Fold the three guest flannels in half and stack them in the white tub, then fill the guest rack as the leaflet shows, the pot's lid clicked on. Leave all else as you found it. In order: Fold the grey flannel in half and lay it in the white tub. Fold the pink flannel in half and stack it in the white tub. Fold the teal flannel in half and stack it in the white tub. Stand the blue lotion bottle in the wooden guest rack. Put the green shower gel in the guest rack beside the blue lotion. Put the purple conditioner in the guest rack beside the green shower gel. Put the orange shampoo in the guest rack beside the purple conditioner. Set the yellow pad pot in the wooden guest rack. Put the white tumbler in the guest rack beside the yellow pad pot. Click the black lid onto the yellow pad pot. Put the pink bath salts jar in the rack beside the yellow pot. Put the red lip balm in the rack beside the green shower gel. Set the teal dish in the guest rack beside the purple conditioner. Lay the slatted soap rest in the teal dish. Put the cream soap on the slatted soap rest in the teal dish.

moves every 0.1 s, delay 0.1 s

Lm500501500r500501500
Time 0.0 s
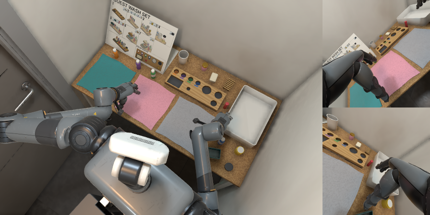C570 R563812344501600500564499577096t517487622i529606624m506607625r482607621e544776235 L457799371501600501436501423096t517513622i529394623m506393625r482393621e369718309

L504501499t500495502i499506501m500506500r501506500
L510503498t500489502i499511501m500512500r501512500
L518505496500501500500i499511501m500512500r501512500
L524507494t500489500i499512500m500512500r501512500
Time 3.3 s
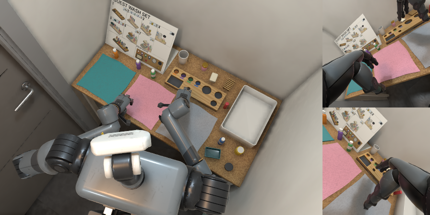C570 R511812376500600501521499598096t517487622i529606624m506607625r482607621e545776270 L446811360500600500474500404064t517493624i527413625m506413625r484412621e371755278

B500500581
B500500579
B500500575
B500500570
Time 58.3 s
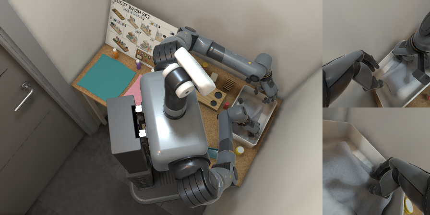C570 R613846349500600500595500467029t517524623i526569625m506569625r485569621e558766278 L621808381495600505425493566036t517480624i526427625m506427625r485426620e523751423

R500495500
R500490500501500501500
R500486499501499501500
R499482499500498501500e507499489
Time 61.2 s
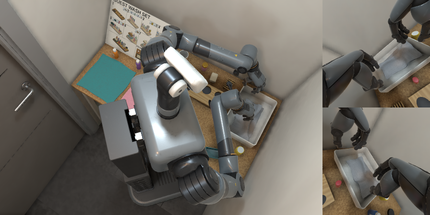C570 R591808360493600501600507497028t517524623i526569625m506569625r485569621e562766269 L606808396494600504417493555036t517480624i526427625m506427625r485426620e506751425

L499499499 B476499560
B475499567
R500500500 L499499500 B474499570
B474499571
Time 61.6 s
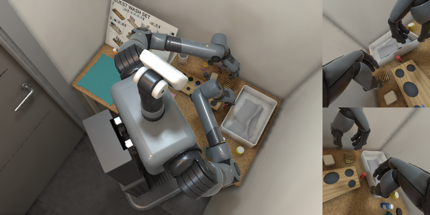C570 R565808378493600499598507521028t517524623i526569625m506569625r485569621e559766284 L571808416493600503406493534036t517480624i526427625m506427625r485426620e463751420

R499499500 B474499572
B475499570
B476499565
L501500499 B478499559
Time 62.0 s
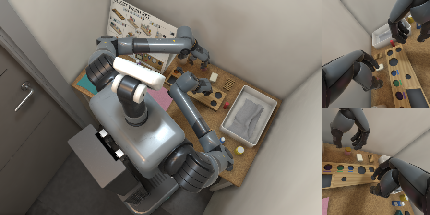C570 R540808388494600498592507539028t517524623i526569625m506569625r485569621e554766293 L539808427493600501401493515036t517480624i526427625m506427625r485426620e437751411

B481499553
B485500545
R502501500 L502501500 B488500535
B492500525
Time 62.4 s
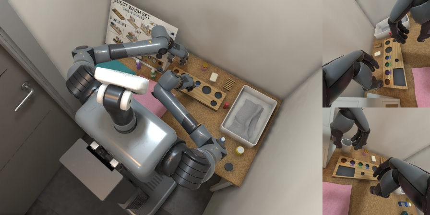C570 R520808392494600497585507553028t517524623i526569625m506569625r485569621e548766301 L513808430493600500400493500036t517480624i526427625m506427625r485426620e413751398

L502500500 B496500515
R502500500 L503500500
hold
hold
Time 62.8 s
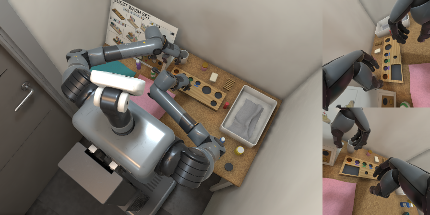C570 R517808393494600497583507556028t517524623i526569625m506569625r485569621e547766303 L509808430493600500400493497036t517480624i526427625m506427625r485426620e408751394

hold
hold
hold
hold
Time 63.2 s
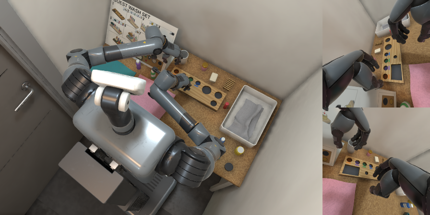C570 R516808393494600497583507556028t517524623i526569625m506569625r485569621e547766303 L508808430493600500400493496036t517480624i526427625m506427625r485426620e407751394

hold
R498502499500498500500t500497500i500503500m500503500r500503500 L495502497500498500500t500503500i500497500m500498500r500498500
R495505498500496500500t500491500i501509500m500509500r499509500 L488505494500495500500t500508500i501492500m500492500r499492500
R491508496501495499500t500487500i501513500m500513500r499512500 L480508491500491499500t500509500i501491500m500491500r499491500
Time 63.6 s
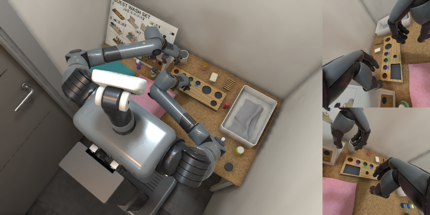C570 R516809393494600496581507558034t517522623i526572625m506573625r485573621e547766303 L506809429493600499401493493041t517482624i526424625m506424625r485424621e405752392

R488510494501493499500r499510500 L474510489501489499500
R487512493501491499500 L469512486501487499500
R486513494501490499500 L467514484501486499500
R486514494501490499500 L466514484501485498500
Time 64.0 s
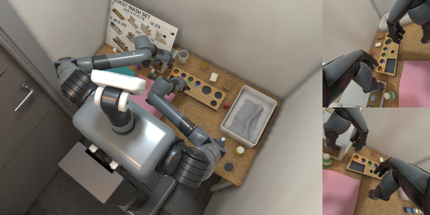C570 R510815390496600497573505568054t517512623i527582625m506583625r484582621e547767301 L493814424495600500404495474054t517489624i527418625m506417625r484417620e392753382

R486514493501490499500 L467514484500485498500
R486514493501491500500 L467514485500485499500
R486514494501491500500 L467515485501485499500
R486515494501490499500 L467515484501486499500
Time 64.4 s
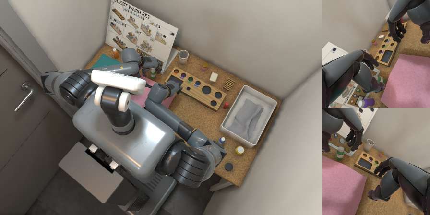C570 R504821387498600498563503578055t517511623i527582625m506583625r484582621e547767299 L479821417498600499412498453054t517489624i527418625m506417625r484417620e381755365

R486515493501490499500e503499498 L467516484501486499500
R487517493502491499500e503499499 L469517485500486499500
R488519494501492500500 L472520486500486500500
R490524493501492500500 L476524487501486500500
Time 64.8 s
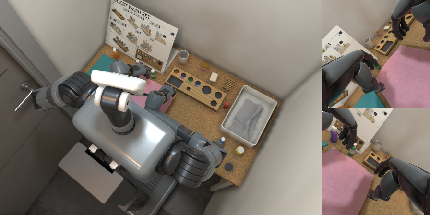C570 R498828385500600499551501586055t517511623i527582625m506583625r484582621e548767298 L465828411500600499424499435054t517489624i527418625m506417625r484417620e376756347

R491527493501493500500 L480527488501487500500
R493527494500495500500 L485528490500489500500
R495524495500496500500 L490526493500491500500
R496520496 L494520496500493500500
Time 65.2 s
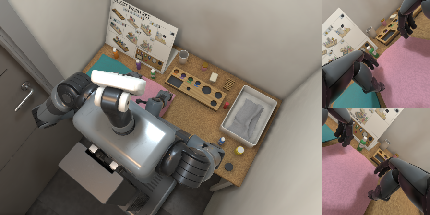C570 R495838382500600500544500590055t517511623i527582625m506583625r484582621e546768297 L458838407500600500435500424054t517489624i527418625m506417625r484417620e379760335

R498514498500499500500 L496513496500495500500
R499507499 L498507498
hold
hold
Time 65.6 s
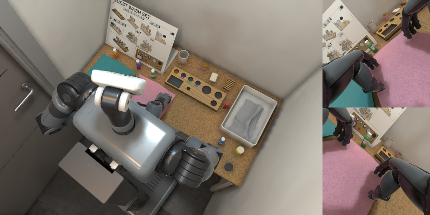C570 R495844381501600500543500590055t517511623i527582625m506583625r484582621e544769297 L457844406500600500440500420054t517489624i527418625m506417625r484417620e383762329

hold
R500503500 L500503500
R500509500 L500508500
R500513499 L501513500
R500514500 L501514500
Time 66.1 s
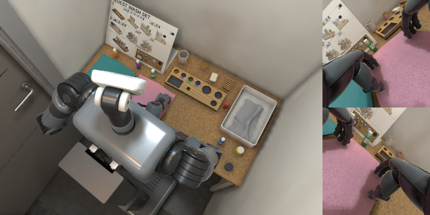C570 R495847381500600500543500590055t517511623i527582625m506583625r484582621e543770297 L457847406500600500440500420054t517489624i527418625m506417625r484417620e384763329

R500511500 L500512499
R501506500 L500507499
R500503499
hold
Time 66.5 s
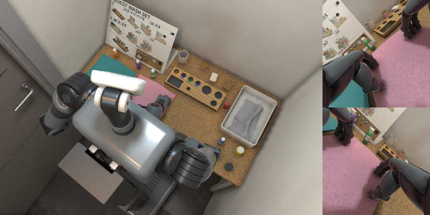C570 R495849381501600500543499590055t517511623i527583625m506583624r484582621e542770297 L457849406501600501440501420054t517489624i527418625m506418624r484417620e386764329

L499503499
hold
Li500499500
R501502500 L500502499
Rt500499501
Rm500499501
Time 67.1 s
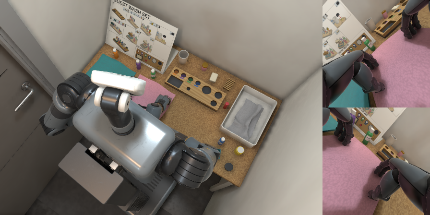C570 R495849381501600500543499590055t517511623i527582625m506583624r484582621e542770297 L457849406501600500440501420055t517489624i527418625m506417624r484417620e386764328

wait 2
Rt500501500i500497500m500497500r500497500 Lt500497500i500502500m500502501r500503501
R500502499t500507500i499492500m500491500r501492500 Lt500492500i499508500m500508500r501508500
Rt500510500i499488500m500488500r501488500 Lt500488500i499512500m500512500r501512500
Ri499488500m500487500r501488500 L499503499t500489500i499512500m500512500r501512500
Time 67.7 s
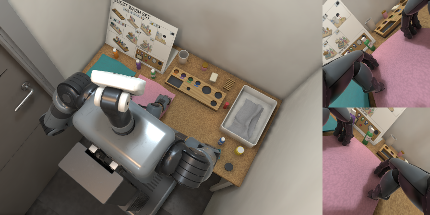C570 R495849382501600500543499590050t517513624i526578625m506580625r485577621e542770297 L457849406501600500440501420048t516485624i526421625m506420625r485422621e386764329

Rt500511499i499489500m500501499r501493500 Lt500489500i499512500m500513500r501510500
Rt500511499i499494500r500495500 Lt501496499i500504499m500502499r500504500
Rt501506499i500496499m500495499r500495500 Lt502482495i499512497m500507498r500504500
Rt502517496i499490497m500489499 Lt503470489i498519494m500511496r500504500
